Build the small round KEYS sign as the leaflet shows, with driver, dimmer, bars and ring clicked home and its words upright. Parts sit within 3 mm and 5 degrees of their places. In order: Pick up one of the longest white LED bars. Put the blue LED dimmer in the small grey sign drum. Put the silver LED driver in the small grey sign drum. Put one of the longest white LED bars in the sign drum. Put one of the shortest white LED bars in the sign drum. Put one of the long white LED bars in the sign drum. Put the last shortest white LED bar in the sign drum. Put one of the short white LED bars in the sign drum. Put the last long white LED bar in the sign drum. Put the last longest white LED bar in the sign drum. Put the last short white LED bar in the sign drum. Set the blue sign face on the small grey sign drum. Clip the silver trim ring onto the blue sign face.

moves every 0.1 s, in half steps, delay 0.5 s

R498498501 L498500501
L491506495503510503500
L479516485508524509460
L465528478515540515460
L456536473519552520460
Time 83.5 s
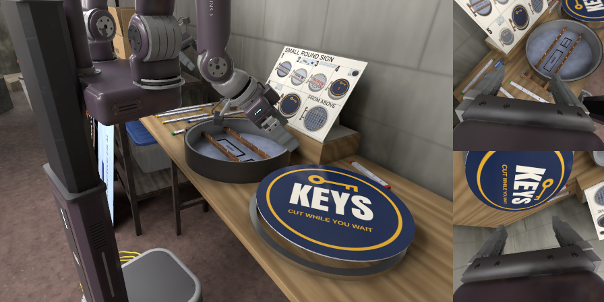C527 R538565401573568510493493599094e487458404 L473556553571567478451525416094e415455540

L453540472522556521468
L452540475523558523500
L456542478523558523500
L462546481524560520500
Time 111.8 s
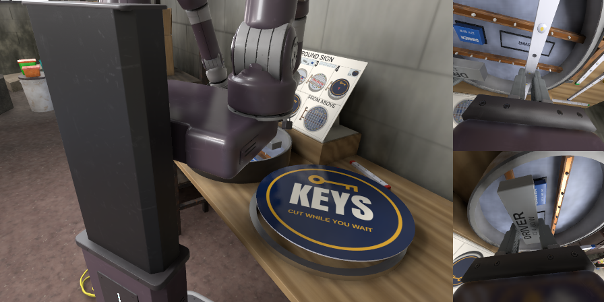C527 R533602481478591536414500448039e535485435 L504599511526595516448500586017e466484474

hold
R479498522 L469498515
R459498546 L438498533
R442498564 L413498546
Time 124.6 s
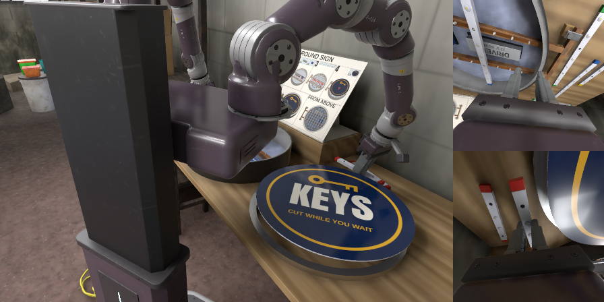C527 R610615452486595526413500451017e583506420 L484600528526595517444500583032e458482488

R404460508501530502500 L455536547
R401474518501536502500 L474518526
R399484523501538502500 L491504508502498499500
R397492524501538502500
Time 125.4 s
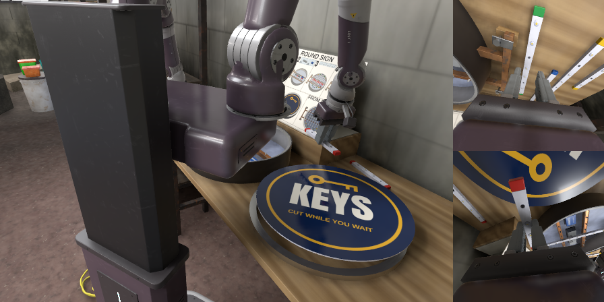C527 R573591452494596529402501478017e557473418 L461614553525595518440501580032e443499507

R450508504500536500500
R468506503501528502500
R478506500501520502500
R484504498500516500500
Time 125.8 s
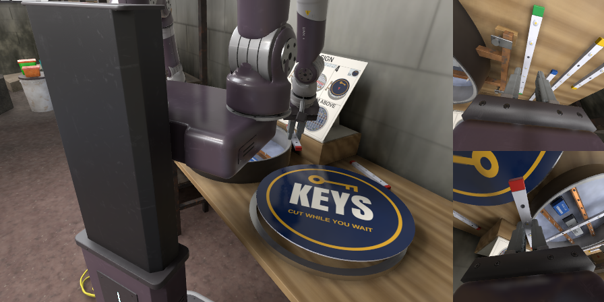C527 R553591458503596529400501507017e538472418 L461614553525595519439500579032e443499507

R485504500500516500500
R483502501502516499500e488502507
R473508498502524499500
R465512500503534501500
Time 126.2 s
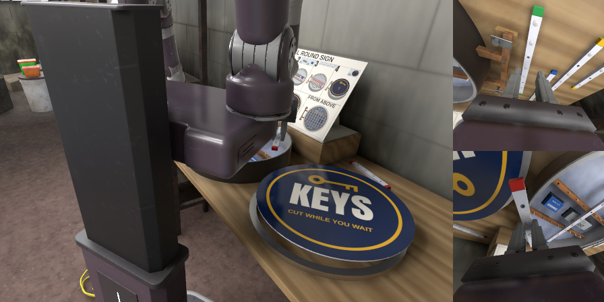C527 R543593459509596528405500530017e528475416 L461614553525595519439500579032e443499507

R461514499501538502500e473506533 Le499502498
R461514499500538500500e470504543 Le498502496
R459514500500538500500
R458516498503540501500
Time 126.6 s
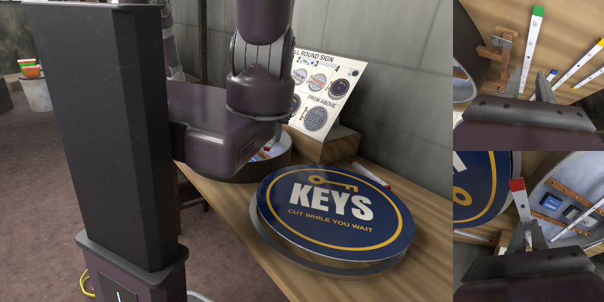C527 R540594459513595527409501541017e525476416 L461614553525595519439500579032e443499507

R460514497503538501500
R464516496500536500500
R472524496500528500500
R481530497500518500500
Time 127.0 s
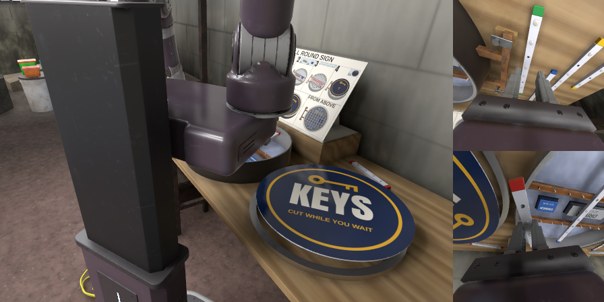C527 R531598460520595522424501565017e519477423 L461614553525595519439500579032e443499507

R490520498501508502500
hold
hold
hold
